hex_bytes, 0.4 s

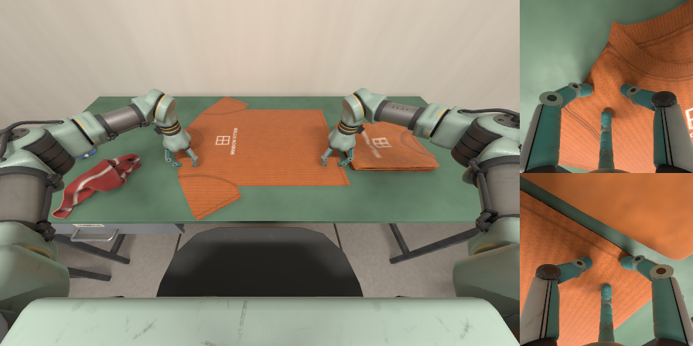R 288 517 466, 0 100 0, 0 0 -100, 49, tips 0 -32 146, 28 16 146, -28 16 146. L -290 517 463, 0 100 0, 0 0 100, 49, tips 0 32 147, 28 -16 146, -28 -17 146. Base. Head 0 52. Camera 1333, 0 79 61, 100 0 0

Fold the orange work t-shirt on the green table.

800806808800800800BE280084B8027C47E07FE82B7EE801800800800800800800BF48007B28017C182180082C820801800800800800800
